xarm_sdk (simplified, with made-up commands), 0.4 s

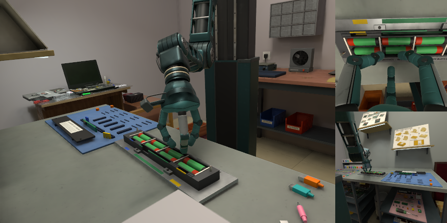R 511 169 908, 0 0 -100, -71 -70 0, 35, tips 0 -26 152, 22 13 153, -22 13 153. Base. Camera 943 507 1161, -72 -63 -29, -64 77 -8
arm.set_servo_cartesian([511.3, 168.9, 907.6, -179.9, -0.1, -45.6])
arm.set_gripper_position(200)
arm.move_thumb(0.0, -25.8, 152.3)
arm.move_index(22.3, 12.9, 152.9)
arm.move_middle(-22.0, 12.7, 152.5)
base.move(0.0, 0.0, 0.0)

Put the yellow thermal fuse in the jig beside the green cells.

arm.set_servo_cartesian([511.6, 169.1, 916.0, -179.8, -0.1, -45.6])
arm.move_thumb(0.0, -26.3, 152.8)
arm.move_index(22.2, 12.8, 153.0)
arm.move_middle(-22.4, 12.8, 152.6)
